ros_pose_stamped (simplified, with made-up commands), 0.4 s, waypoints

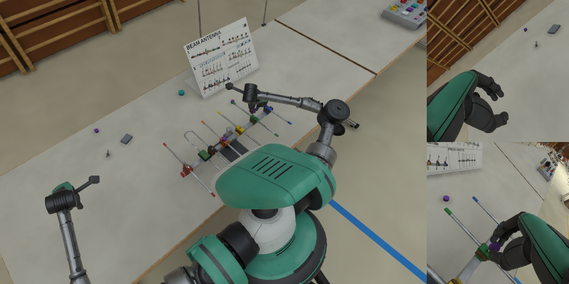R 496 -392 176, 0 1 -100, 29 -96 -1, 12, tips 15 33 124, 24 59 125, 5 60 125, -10 42 56, -22 42 51. L 569 412 238, 0 -1 -100, -100 -2 0, 28, tips 15 -25 124, 23 -68 126, 6 -69 125, -10 -40 66, -21 -39 59. Base. Camera -65 325 1157, 45 -38 -81, -66 -75 -2
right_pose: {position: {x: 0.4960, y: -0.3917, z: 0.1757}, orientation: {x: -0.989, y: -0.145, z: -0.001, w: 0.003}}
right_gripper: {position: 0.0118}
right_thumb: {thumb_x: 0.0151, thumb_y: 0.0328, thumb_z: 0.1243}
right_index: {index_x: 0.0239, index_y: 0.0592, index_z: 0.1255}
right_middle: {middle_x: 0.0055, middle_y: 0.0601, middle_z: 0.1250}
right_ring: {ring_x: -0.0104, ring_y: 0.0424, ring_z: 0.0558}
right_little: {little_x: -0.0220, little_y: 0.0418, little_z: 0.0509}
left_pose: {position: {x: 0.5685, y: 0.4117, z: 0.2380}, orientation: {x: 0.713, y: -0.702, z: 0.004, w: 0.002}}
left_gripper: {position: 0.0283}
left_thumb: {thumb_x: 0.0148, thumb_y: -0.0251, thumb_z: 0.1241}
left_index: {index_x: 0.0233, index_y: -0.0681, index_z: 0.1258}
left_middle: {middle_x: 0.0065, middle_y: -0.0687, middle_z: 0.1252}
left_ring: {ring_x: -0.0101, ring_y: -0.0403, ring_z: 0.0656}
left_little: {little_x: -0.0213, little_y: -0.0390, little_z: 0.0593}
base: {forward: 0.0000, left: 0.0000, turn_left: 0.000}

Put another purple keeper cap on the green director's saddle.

right_pose: {position: {x: 0.4906, y: -0.3949, z: 0.1657}, orientation: {x: -0.990, y: -0.141, z: 0.004, w: 0.004}}
right_gripper: {position: 0.0000}
right_thumb: {thumb_x: 0.0160, thumb_y: 0.0444, thumb_z: 0.1208}
right_index: {index_x: 0.0228, index_y: 0.0535, index_z: 0.1236}
right_middle: {middle_x: 0.0062, middle_y: 0.0549, middle_z: 0.1234}
right_ring: {ring_x: -0.0106, ring_y: 0.0426, ring_z: 0.0555}
right_little: {little_x: -0.0213, little_y: 0.0410, little_z: 0.0514}
left_pose: {position: {x: 0.5683, y: 0.4119, z: 0.2373}, orientation: {x: 0.713, y: -0.701, z: 0.003, w: 0.002}}
left_gripper: {position: 0.0284}
left_thumb: {thumb_x: 0.0147, thumb_y: -0.0252, thumb_z: 0.1241}
left_middle: {middle_x: 0.0067, middle_y: -0.0688, middle_z: 0.1255}
left_ring: {ring_x: -0.0102, ring_y: -0.0401, ring_z: 0.0655}
left_little: {little_x: -0.0210, little_y: -0.0390, little_z: 0.0593}
base: {forward: 0.0001, left: 0.0000, turn_left: 0.000}
